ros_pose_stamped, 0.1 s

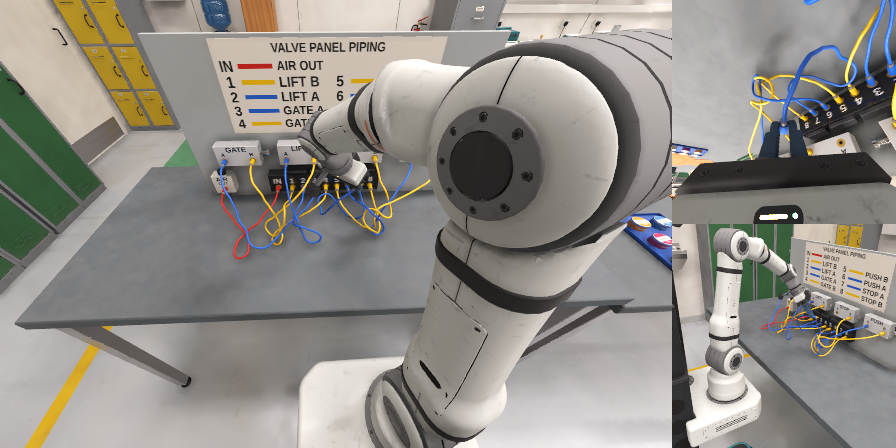R 529 62 199, 40 -38 -84, 69 73 -1, 13. Base. Head -3 46. Camera 4 145 597, 70 -4 -72, -6 -100 0
pose: {position: {x: 0.5287, y: 0.0620, z: 0.1994}, orientation: {x: 0.352, y: 0.891, z: -0.109, w: 0.266}}
gripper: {position: 0.0126}
base: {forward: 0.0000, left: 0.0000, turn_left: 0.000}
head: {pan: -0.060, tilt: 0.800}

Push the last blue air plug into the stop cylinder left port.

pose: {position: {x: 0.5667, y: 0.0644, z: 0.1955}, orientation: {x: 0.240, y: 0.929, z: -0.072, w: 0.272}}
gripper: {position: 0.0000}
base: {forward: 0.0001, left: 0.0000, turn_left: 0.000}
